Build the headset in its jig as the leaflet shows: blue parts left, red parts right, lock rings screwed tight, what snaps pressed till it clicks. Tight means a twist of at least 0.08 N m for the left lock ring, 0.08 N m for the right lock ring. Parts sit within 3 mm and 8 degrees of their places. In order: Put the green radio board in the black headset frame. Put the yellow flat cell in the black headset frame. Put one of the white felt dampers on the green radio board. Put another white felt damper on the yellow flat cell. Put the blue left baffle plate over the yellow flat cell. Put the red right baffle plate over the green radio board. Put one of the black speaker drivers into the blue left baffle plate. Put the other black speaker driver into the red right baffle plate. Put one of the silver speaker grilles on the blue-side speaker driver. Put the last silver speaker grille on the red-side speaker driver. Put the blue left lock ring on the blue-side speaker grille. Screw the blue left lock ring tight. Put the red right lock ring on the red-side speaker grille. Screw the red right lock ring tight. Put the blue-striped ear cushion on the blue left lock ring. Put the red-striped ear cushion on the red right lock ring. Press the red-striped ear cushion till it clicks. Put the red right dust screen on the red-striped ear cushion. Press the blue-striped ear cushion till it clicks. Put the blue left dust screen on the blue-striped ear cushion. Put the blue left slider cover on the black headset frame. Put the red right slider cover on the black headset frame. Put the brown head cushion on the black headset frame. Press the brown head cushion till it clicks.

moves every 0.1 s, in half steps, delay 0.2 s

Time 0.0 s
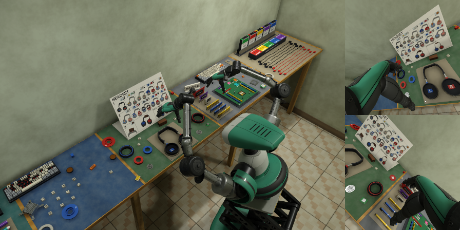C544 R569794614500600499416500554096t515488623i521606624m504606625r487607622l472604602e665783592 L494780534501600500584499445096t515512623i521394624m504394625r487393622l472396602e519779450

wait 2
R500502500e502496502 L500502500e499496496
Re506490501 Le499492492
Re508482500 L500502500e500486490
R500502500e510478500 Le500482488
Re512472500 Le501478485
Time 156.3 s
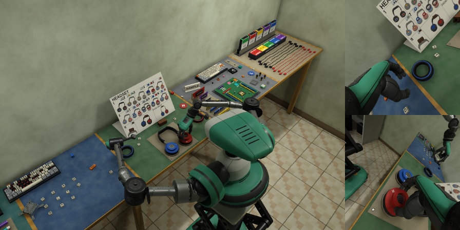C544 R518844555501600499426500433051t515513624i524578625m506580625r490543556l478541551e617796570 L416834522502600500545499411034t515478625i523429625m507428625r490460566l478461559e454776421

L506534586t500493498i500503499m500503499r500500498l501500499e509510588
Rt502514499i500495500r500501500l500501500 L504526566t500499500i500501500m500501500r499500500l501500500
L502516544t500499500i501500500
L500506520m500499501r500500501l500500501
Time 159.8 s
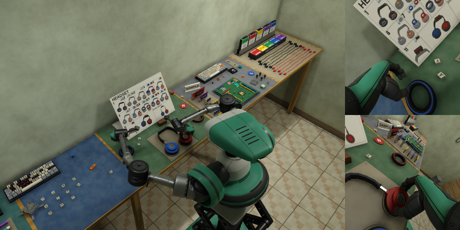C544 R518846557498600501569500572051t515513624i524578626m506580625r490543556l478542551e579784565 L417843542501600500545500411029t515475624i523431625m507431626r490460566l479461560e456779442

R500498500500506500500t500499500i500501500m500501500e495482497
Rt500499500i500502500m500502500e498484498
R500498500500492500500t500498500i500502499m500502500e500478498
R500498500500476500500t500498500i500503500m500503500e506478501
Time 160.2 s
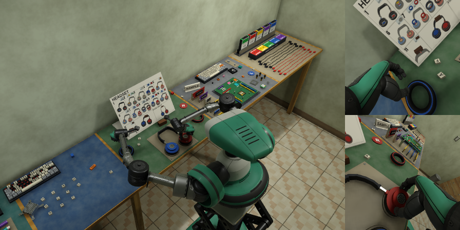C544 R518846557498600501572500570054t514511624i524579626m506581625r490543556l478542551e578781565 L417843542501600500545499411029t515475624i523431625m507431626r490460566l479461560e456779442

R502498500500448500500t500492500i500509500m500508500r500498503l501498502
R502500500500420498500i500509500r500499503l500499502
R502500498500402498500t501495500r500498506l500499504e561474519
R500498498500394498500l500499503
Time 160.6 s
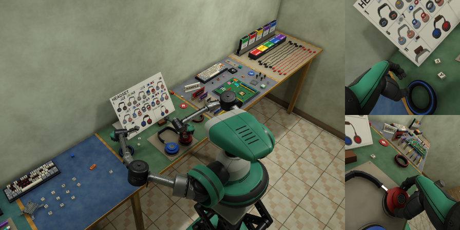C544 R518846557498600501551500586065t514506624i524586626m506587625r490542558l478541552e583777566 L417843542501600500545499411029t515475624i523431625m507431626r490460566l479461560e456779442

R500498498500390500500i499501500l501498504e591480519
R500498500500390500500r500500502l501499503
R502500500500390498500r500500502l501499504e606494510
R502500498500390498500r500500502l500500502
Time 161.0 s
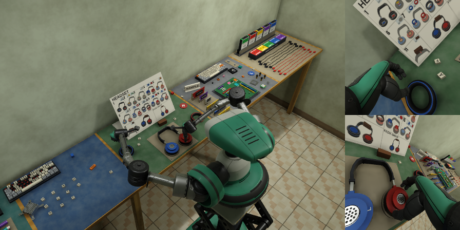C544 R518845557499600500478500598071t515503624i524590626m506590625r490541563l478539556e600773570 L417843542501600500545499411029t515475624i523431625m507431626r490460566l479461560e456779442

R502500498500390500500r500500502l500500502
R502500498498394500500e582504495
R502500500498404500500r500499501
R498498502498416500500
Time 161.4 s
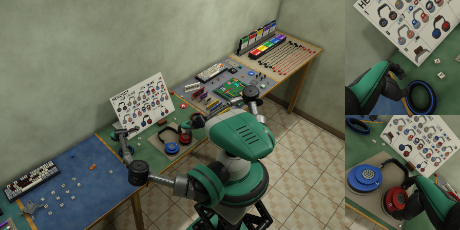C544 R518846556500600500415501553072t515503624i523590626m506590625r490541565l478539559e619774570 L417843542501600500545499411029t515475624i523431625m507431626r490460566l479461560e456779442

R498500502498422500500
R498498502500424500500
R500498500500424500500e493534505
R500498498500420500500e485558509
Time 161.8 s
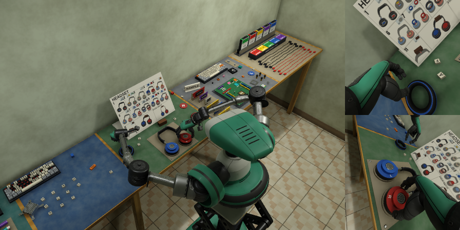C544 R518845556501600499400501496072t515503624i523590626m506590625r490540566l478539560e623774569 L417843542501600500545499411029t515475624i523431625m507431626r490460566l479461560e456779442

R502500500498408500500
R502500500498394500500
R500498498500388500500
R499500496500386500500
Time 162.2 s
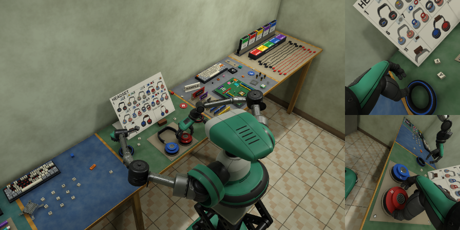C544 R518845556501600500420500440072t515503624i523590626m506590625r490540566l478539560e616784571 L417843542501600500545499411029t515475624i523431625m507431626r490460566l479461560e456779442

R500498498500388500500e397510495
R500498498500388500500
R500498498502388500500e397490481
R500500498502388498500
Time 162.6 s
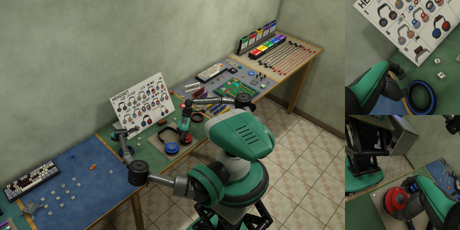C544 R518845556500600499487499401072t515503624i523590626m506590625r490540566l478539560e597787570 L417843542501600500545499411029t515475624i523431625m507431626r490460566l479461560e456779442

R500498500502388498500e411484470
R500498500502388498500e425480469
R500496500504392499500e438464471
R500498500504402499500e457462476
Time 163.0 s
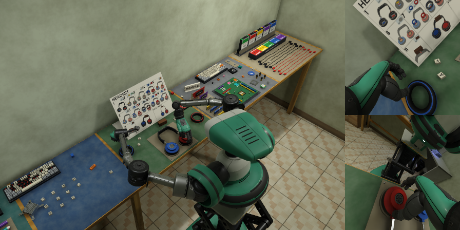C544 R518845555499600498562499421072t515503624i523590626m506590625r490540566l478539560e579785565 L417843542501600500545499411029t515475624i523431625m507431626r490460566l479461560e456779442

R502498502504426499500
R502500502502452498500e484480489
R500500502502476498500
hold
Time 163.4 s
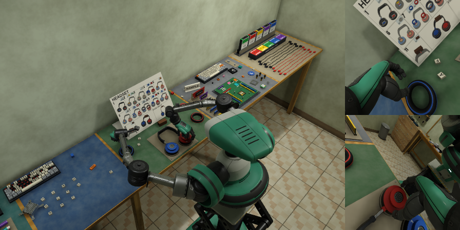C544 R518845555500600499596500471072t515503624i523590626m506590625r490540566l478539560e573779562 L417843542501600500545500411029t515475624i523431625m507431626r490460566l479461560e456779442

hold
hold
Rt500504500i500497500m500497500
R503500504500502502500t500506500i500496500m500495500
R503500507500504502500i500496500m500495500
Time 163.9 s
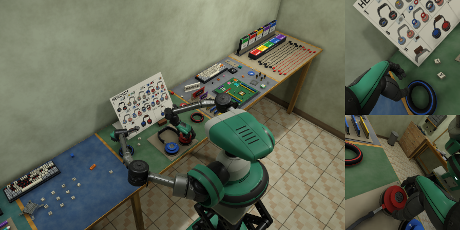C544 R518845555501600499597499478072t515503624i523590626m506590625r490540566l478539560e572778561 L417843542501600500545499411029t515475624i523431625m507431626r490460566l479461560e456779442

R504500509500506500500t500505500i500496500m500495500
R504500509t500505500i500496500m500495500
R503500506500502500500t500505500i500496500m500495500
Rt500499500i500496500m500495500
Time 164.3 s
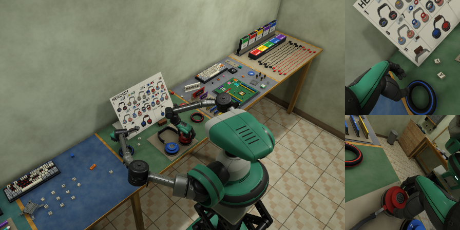C544 R518845557500600500597500475059t515510624i523585626m506584625r490540566l478539560e573779562 L417843542501600500545499411029t515475624i523431625m507431626r490460566l479461560e456779442

Ri500495500m501500500
Ri500495500m500501500
R500502500i500495500
R500502500500502500500t500501500i500499500m500499500
R500502498500510500500t500507500i500498500m500497500l501500499
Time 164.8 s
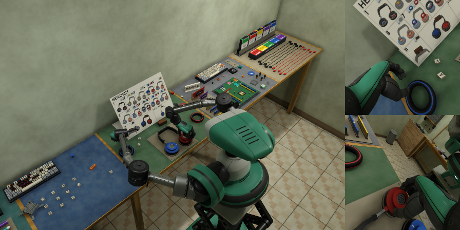C544 R519845557500600500597500474056t515509624i523579626m506581625r490540566l478539560e573779562 L417843542501600500545499411029t515475624i523431625m507431626r490460566l479461560e456779442

R500502498500522500500t500512499i500496499m500494499r500500497l501500497
R502504498500546500500t501514499i500494499m500494499
R502502498500572500500r500500497
R502502498500594502500t501513499i499492499m500493499r500500497l501500497
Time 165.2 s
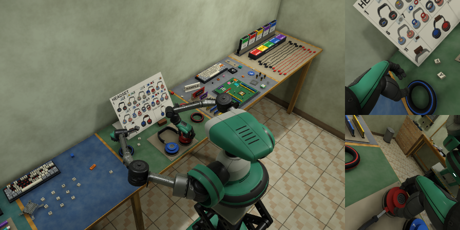C544 R519846557500600500593500464052t515512624i524578625m506580625r490540564l479539558e574780563 L417843542501600500545499411029t515475624i523431625m507431626r490460566l479461560e456779442

R502502498500606502500
R502502498500610500500r500500497
R502504498500612500500r500500497l500500498
R499504496500612500500
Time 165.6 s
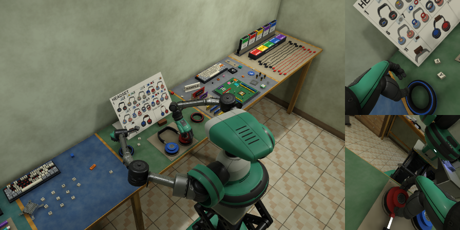C544 R519846556500600500551500414051t515512624i524578625m506579625r490540561l480539555e585784568 L417842542501600500545500411029t515475624i523431625m507431626r490460566l479461560e456779442

R500502498500612502500
R500504498500612502500r500501498l500501499
R498504498500614502500
R498502498500614500500
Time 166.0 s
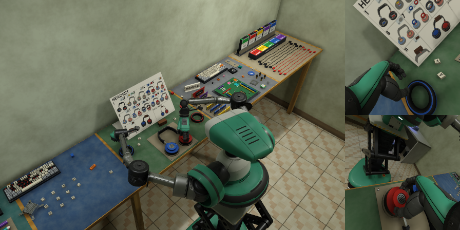C544 R519846556501600501475501403051t516512624i524577625m506579625r490539558l479539553e605785571 L417843542501600500545500411029t515475624i523431625m507431626r490460566l479461560e456779442

R498502500500612500500r499501499l500501499
R498504500500612502500
R498504502503610504500
R498502502505606503500r500502499l500501499
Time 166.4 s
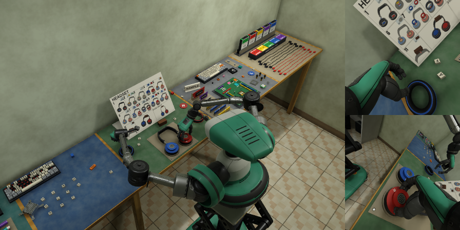C544 R518846556502600499413501451051t516512624i524577625m506579625r490541557l479541552e621783570 L417843542501600500545500411029t515475624i523431625m507431626r490460566l479461560e456779442

R498502502502610502500
R496502503498616502500
R497502505498618502500
R497502505500616502500
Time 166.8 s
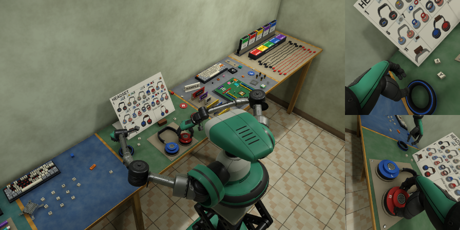C544 R518846556501600499403501525051t516512624i524577625m506579625r490542556l478542551e622781570 L417843542501600500545499411029t515475624i523431625m507431626r490460566l479461560e456779442

R499502504502614502500
R499500504502612502500
R501502504502612500500
R501502504502612500500
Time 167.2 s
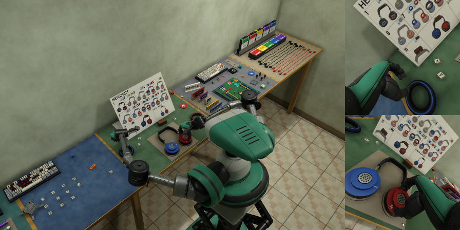C544 R517846556498600498452501588051t516512624i524577625m506579625r490543556l478542551e605783571 L417842542500600500545500411029t515475624i523431625m507431626r490460566l479461560e456779442

R503502504502610498500
R502502502502606498500
R502502502500598500500
R502502500500574500500
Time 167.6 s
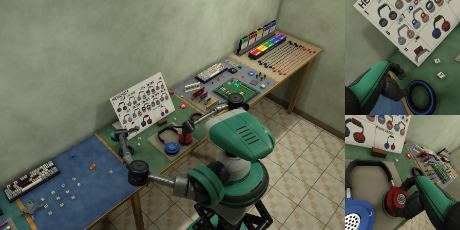C544 R517846557498600500528501596051t515512624i524577625m506579625r490543556l478542551e586789568 L417842542500600500545500411029t515475624i523431625m507431626r490460566l479461560e456779442

R502502500500550500500
R502502500500524498500
R502502500500508498500
hold
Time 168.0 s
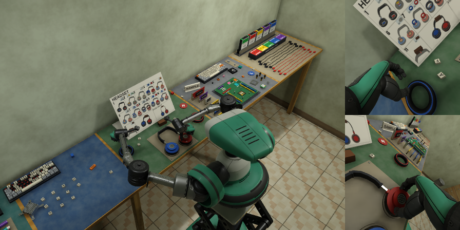C544 R518846557498600501569501573051t515512624i524577625m506579625r490543556l478542551e580785565 L417842542501600500545500411029t515475624i523431625m507431626r490460566l479461560e456779442

hold
R500500500500502500500t501510499i499496499m500496499e493488497
R500500500500504500500t500503500i500499500m500499500e493482497
R500500500500506500500t500499500i500501500m500501500e491482496
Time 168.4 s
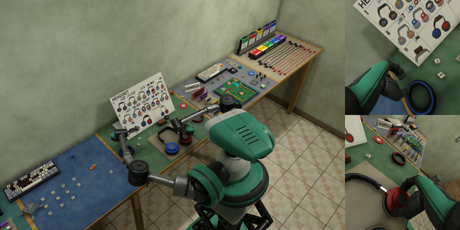C544 R518846557498600501570501572051t515512624i524577625m506579625r490543556l478542551e579784565 L417843542501600500545499411029t515475624i523431625m507431626r490460566l479461560e456779442

R500498500500502500500t500499500i500501500m500501500e495484497
R500498498500490500500t500498500i500502500m500502500e500478498
R500498498500474500500t500498500i500502500m500502500e506476501
R502500500500448498500t500494500i500509500m500507500r500499502l500499501
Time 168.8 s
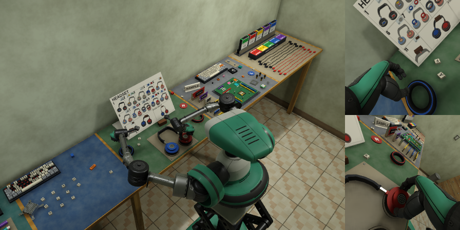C544 R518846557498600501571501570054t514510624i524578625m506580625r490543556l478542551e579780565 L417842542501600500545500411029t515475624i523431625m507431626r490460566l479461560e456779442

R502500500500422498500t500494500i500510500m500509500r500499504l500498504
R502500500500402500500m500507500l501497504e558476517
R502498500500394500500r500499506l501499505
R502498498500390500500
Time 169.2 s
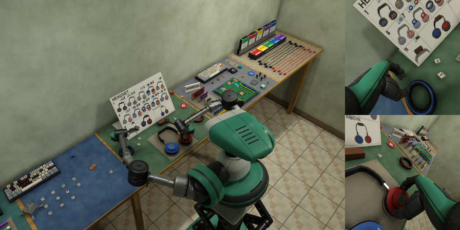C544 R518846557499600500536501593069t514504624i524588625m506588625r490542559l478540553e586776567 L417843542501600500545499411029t515475624i523431625m507431626r490460566l479461560e456779442

R500498498500390500500t501500500r500500504l500500503e601486516
R500498498500390500500r500500502
R500498498500390500500r500500502l500500502
R502500498500390498500e593508499
